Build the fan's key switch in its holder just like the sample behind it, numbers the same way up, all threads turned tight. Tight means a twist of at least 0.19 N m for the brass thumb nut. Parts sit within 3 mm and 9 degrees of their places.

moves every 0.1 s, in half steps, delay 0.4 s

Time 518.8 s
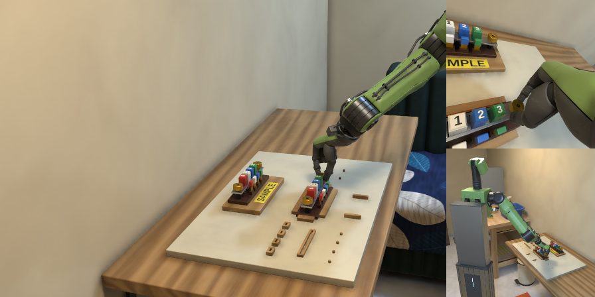C520 R559650608492600500450496586011t516529625i515565626m507545563r490543556e635573616

R501506496512390501500m500500506r500497507
R501504496525396507500m500500503r500499506
R499504496521434508500m499500502r500500504
R497504497510474503500m499500502r500500503
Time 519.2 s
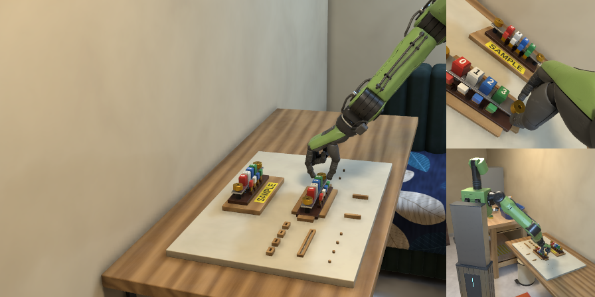C520 R558650608498600503402497520016t515525625i515569626m507544565r490542558e634559627

R496506499502496501500m500500502
Rm500500502r500500501
Rt500504500i500496500m500500504
Rt500506500i500494500m500500503
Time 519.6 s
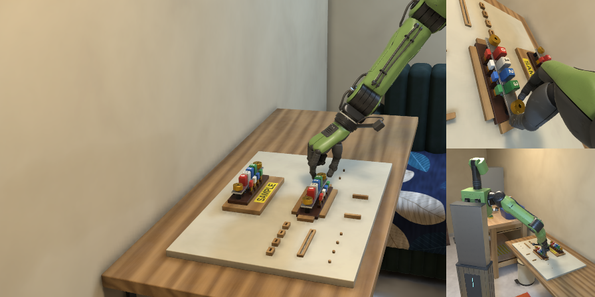C520 R559650608490599513408496461018t515524625i515569626m506544570r490540565e632551631

Rt500506500i500494500
Rt500505500
Rt500503499i501494499
Rt501511497i502486496m500500498r500500498
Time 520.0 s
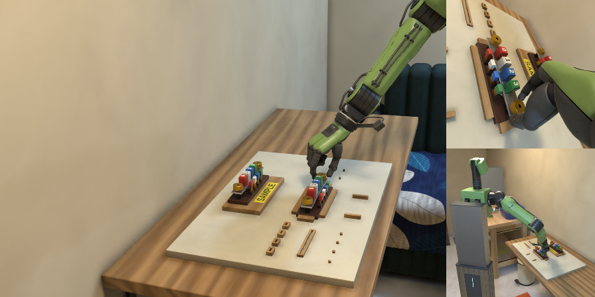C520 R559650608490599513408496460015t515526625i515568626m506543573r490540566e632551631

Rt501519493i503479492m500500497r500500497
Rt502521492i504476491m500500497
Rt501522492i504476491m500500497r500500497
Rm500500497r500500497
Rm500500497
R496506499493514496500m500500497r500500497
R496506501485530494500
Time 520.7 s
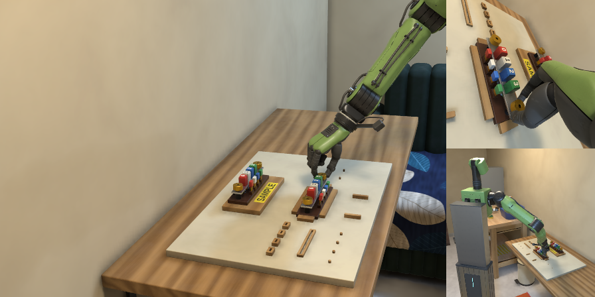C520 R559650608490599513408496461008t516531624i515564626m507544572r490540563e632552631

R495506503483540493500m500500497r500501497
R495506503485542494500
R496506501489544495500t505522492m500500497r500501498
R496506501495542497500
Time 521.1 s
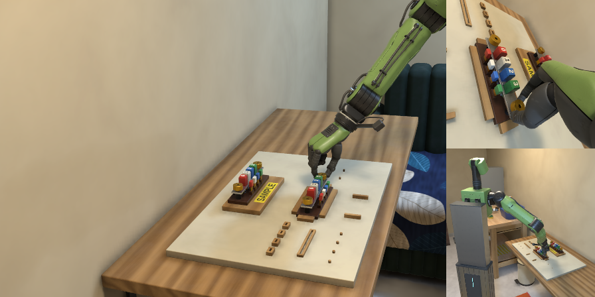C520 R559650608491599511407496464008t515531624i515563625m507544568r490540560e632552631

R498506501499528498500
Rt507522493m500501498r500501499
hold
R498506501500500500500
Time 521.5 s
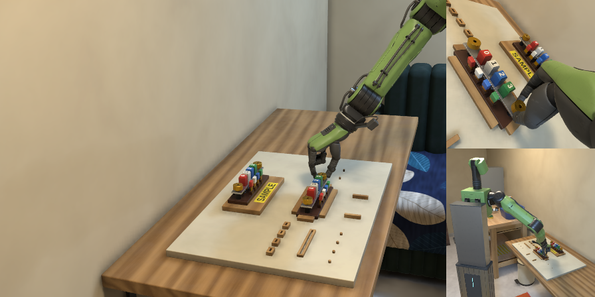C520 R559650608497600502400497495007t512531624i515563625m507544565r490541557e632553630

R498506501500502500500t508521493i503480493r500501500
R500506500501520498500
R501506498502536499500
R501504498502530501500t508520493i503481493
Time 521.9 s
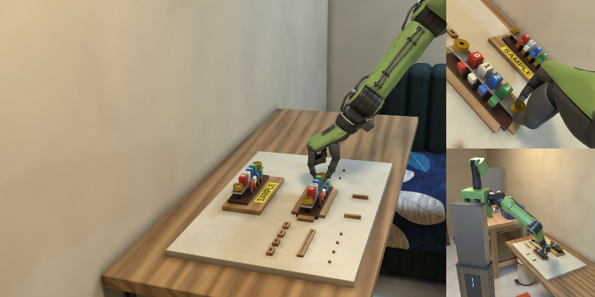C520 R559650608497600501400497507008t512531624i515563625m507545563r490542556e633554630

R501504498500514500500
Rt509521493
Ri503480493
R500504500500502500500t509522493
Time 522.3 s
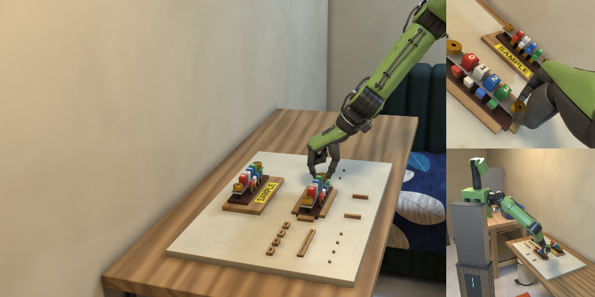C520 R559651608498600502402498520008t512530624i515562625m507545562r490543556e634557628

R501504498500518500500
R501506498500536500500
R501504496499530502500
R501504496500514500500
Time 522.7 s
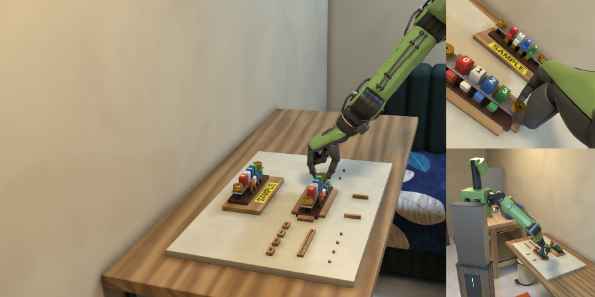C520 R559650608498600502404498526008t512531624i515562625m507545562r490543556e634558628

Rt510521493i503481493
hold
R502504499500502500500
R502506499499520502500
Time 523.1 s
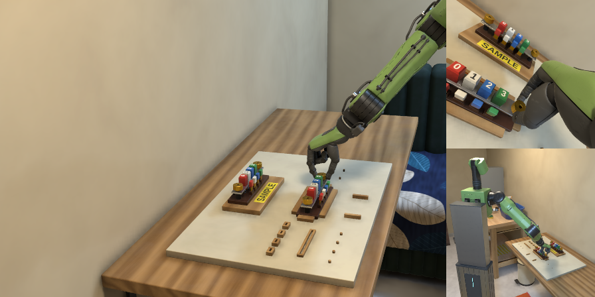C520 R558650608498600503410497543008t513530624i515562625m507545562r490543556e635561626

R502506499497538503500
R502504499498530501500
R502506499500512500500t511522492
hold
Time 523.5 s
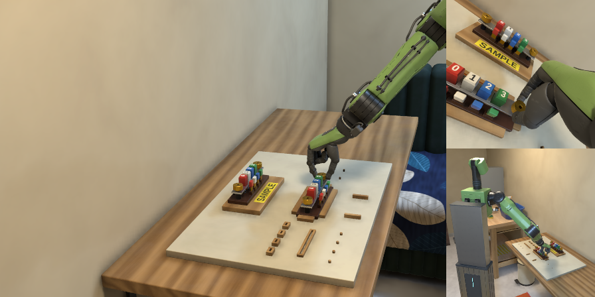C520 R558650608498600503411497546008t513530624i515562625m507545562r490543556e635562625

R502506499500502500500
R502506499500504500500
R503506497497520503500
R503506497497538505500
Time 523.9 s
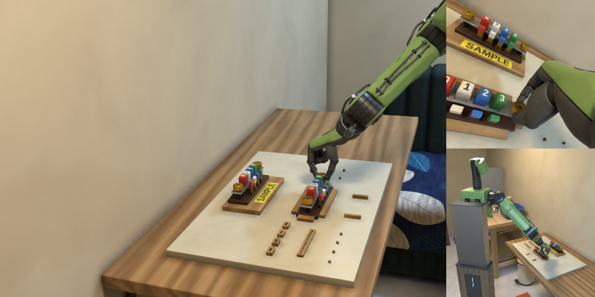C520 R558650608497600502420497560008t513530624i515562625m507545562r490543556e635565623

R503506497497532503500
R503506497499514502500t510523492i503480493
hold
Rt511523492
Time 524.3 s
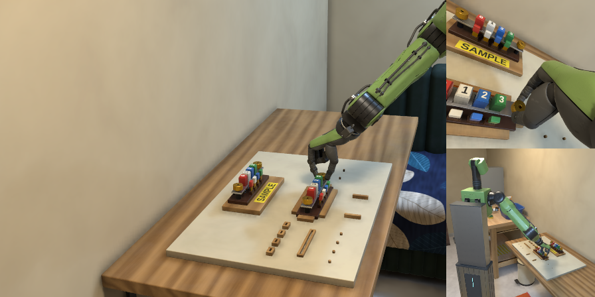C520 R558650608496600501426497567008t514530624i515562625m507545562r490543556e635566622

Ri503481493
R503506497
Rt511521493i503482494
R505506497
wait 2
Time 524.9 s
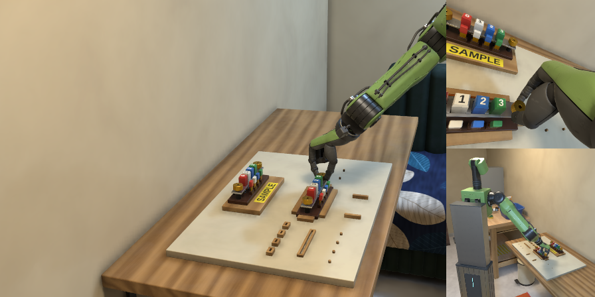C520 R559650608495600501433496574009t514530624i515563625m507545562r490543556e635569620

R505506495497522503500
R505506495496540507500t510520493i502482494
R503506495497532505500
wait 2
R503506495499524504500t510519494i502483494
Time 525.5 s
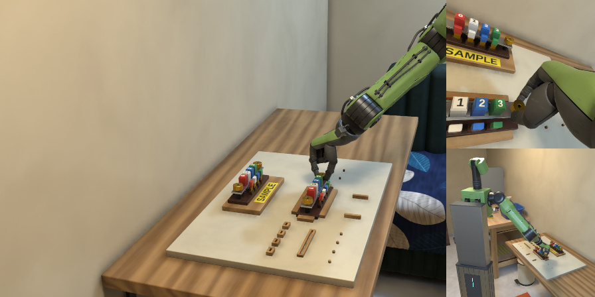C520 R559650608494600500440497580009t515531624i516563626m507545562r490543556e635569620

R503506495496542507500
R503506495498532506500t510518494
Rt509519494
Rt501517494i503481494
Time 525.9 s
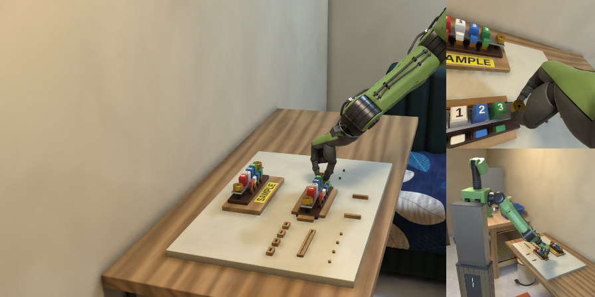C520 R559650608492600499450496586009t515530624i516563626m507545562r490543556e635571618

Rt500519493i503479492
hold
Rt500519493
Rt499519493
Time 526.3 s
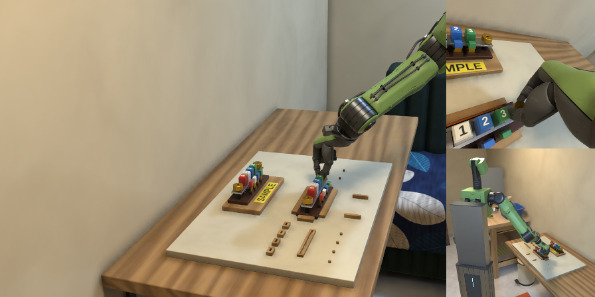C520 R558650608488599500466496594006t522533624i515563625m507545562r490543556e634575615

Rt500512496i502487496
Rt500503499i500497499
Rt500499500i500501500
Rt500498500i500502500
Rt500497500i500503500
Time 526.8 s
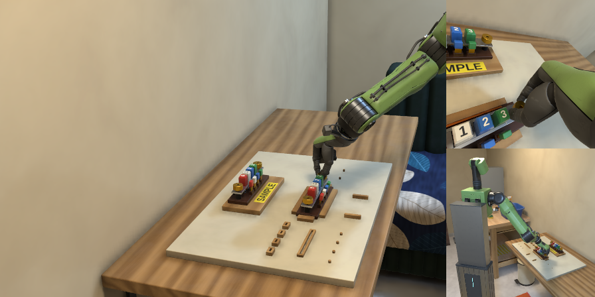C520 R558650608488599500466496594006t521532624i515562625m507545562r490543556e634575615

Rt499495500i500504500m500500501r500500501
Rt496493500i500505499m500499506r500498505
Rt495495500m500498507r500497506
Ri500502500m500498508r500498507
Rt497499500m499500506r500499505
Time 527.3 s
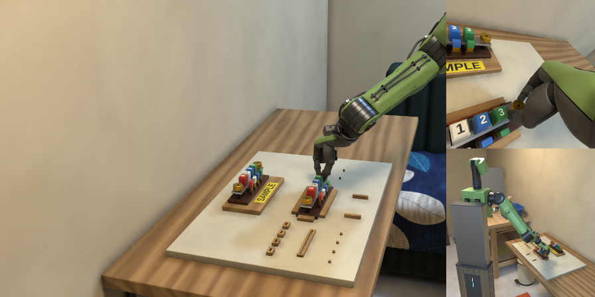C520 R559650608489599500467496594012t521529624i515567626m507545562r490543556e634575615

R501504496m499501505
R502496494501500502500m500500502r500500502
R502484494503500503500m500500502
R502470494506498502500
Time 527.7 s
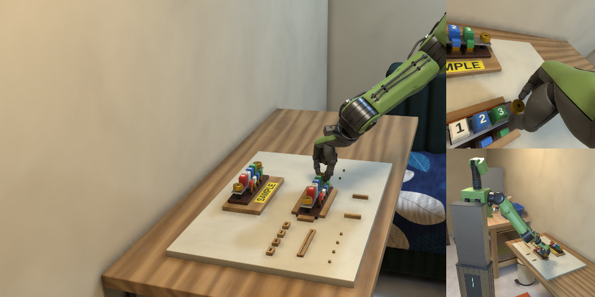C520 R559650608489599500466496594018t517524624i515571625m507543570r490540563e634575615

R501466496508496502500
R501480496
hold
hold
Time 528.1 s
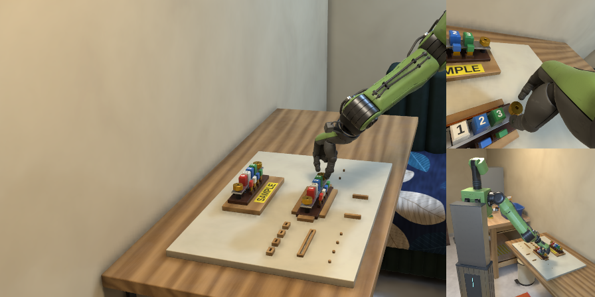C520 R559647608487599501466495594019t515523624i515571625m506543574r490540566e634573616

hold
hold
R499508496
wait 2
R496478484504498501500t500497500i500502500
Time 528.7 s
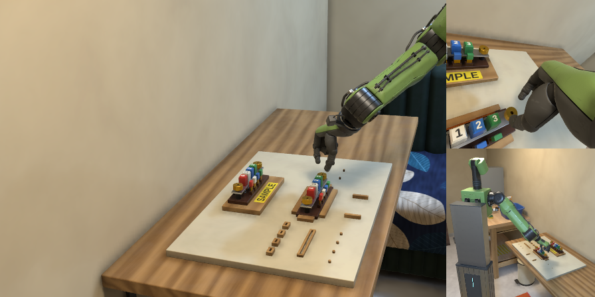C520 R559642608486599504465492593019t515523624i515571625m506543574r490540566e633570619

R493448473507494504500t500489500i500510500
R490432466506494508500t500481500i500518500
R489428462506496510500t500475500i500524500
R489432464506498508500t500475499i500522499
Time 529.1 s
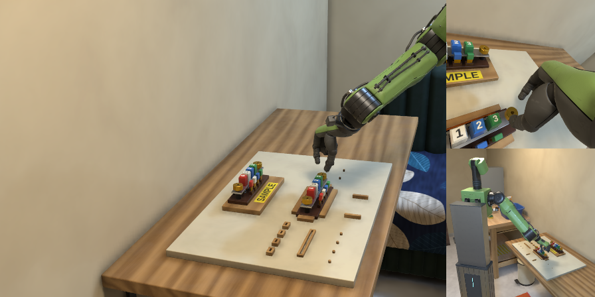C520 R559642607487599504465492593019t515523624i515571625m506543574r490540566e633570619

R490444468504500507500
R495470480t500491499i500509498
R499494489
hold
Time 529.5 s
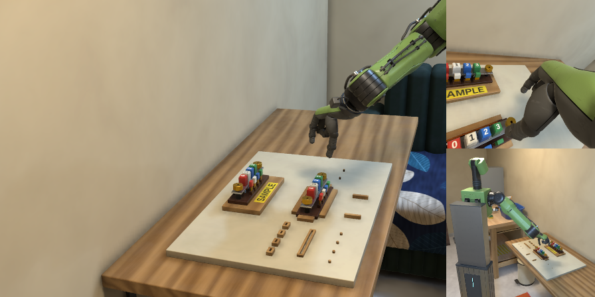C520 R557626601481598508462485591052t515501625i515593626m506543574r490540566e630566622

hold
hold
hold
hold
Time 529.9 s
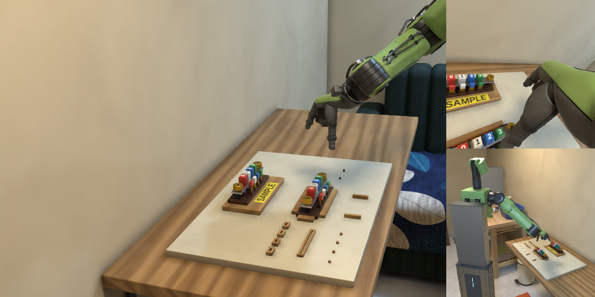C520 R555619598478597509463483591071t515488623i515606624m506543574r490540566e627564622

hold
hold
hold
hold
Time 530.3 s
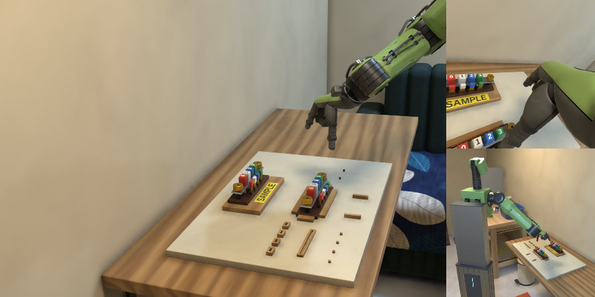C520 R555619598478597509463483591071t515488623i515606624m506543574r490540566e627564622

hold
hold
hold
hold
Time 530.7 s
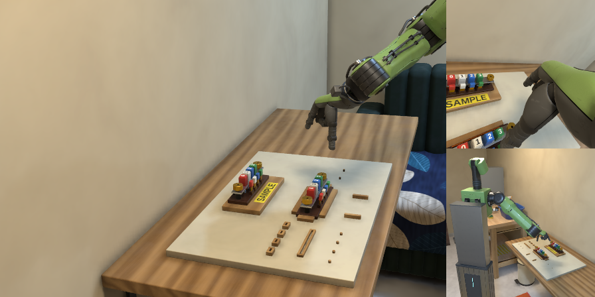C520 R555619598478597509463483591071t515488623i515606624m506543574r490540566e627564622

done
